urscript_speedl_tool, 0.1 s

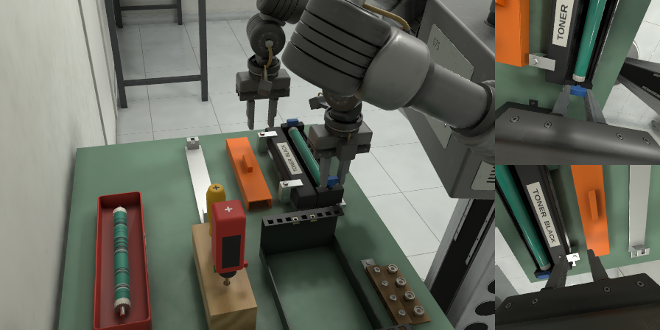R 48 555 896, 1 100 0, -97 1 -23, 37. L 190 574 719, 0 100 0, 97 0 23, 27. Base. Camera 646, 2 60 80, 100 -3 0

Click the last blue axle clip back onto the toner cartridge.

speedl(in_tool([0.076, 0.131, 0.030, 0.00, 0.00, 0.00]), a=5) # right
rq_move(170) # right
speedl(in_tool([0.000, 0.000, 0.000, 0.00, 0.00, 0.00]), a=5) # left
rq_move(254) # left
set_base([0.000, 0.000, 0.00])
